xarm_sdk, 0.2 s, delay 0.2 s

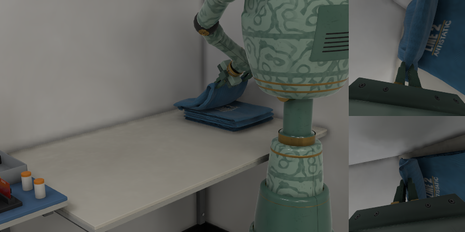R 595 -163 187, 77 17 -61, -58 -21 -79, 7. L 535 13 185, 77 18 -61, -58 -20 -79, 9. Base. Camera -1266 1029 614, 88 -39 -27, -41 -91 -2
right.set_servo_cartesian([595.1, -163.3, 187.1, -127.9, -3.3, -74.7])
right.set_gripper_position(56)
left.set_servo_cartesian([535.5, 13.3, 185.3, -127.6, -3.0, -74.9])
left.set_gripper_position(69)
base.move(0.0, 0.0, 0.0)

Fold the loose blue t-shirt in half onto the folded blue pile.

right.set_servo_cartesian([567.1, -174.1, 156.6, -129.0, -3.4, -74.6])
right.set_gripper_position(33)
left.set_servo_cartesian([507.9, 2.1, 154.9, -128.8, -3.0, -74.8])
left.set_gripper_position(43)
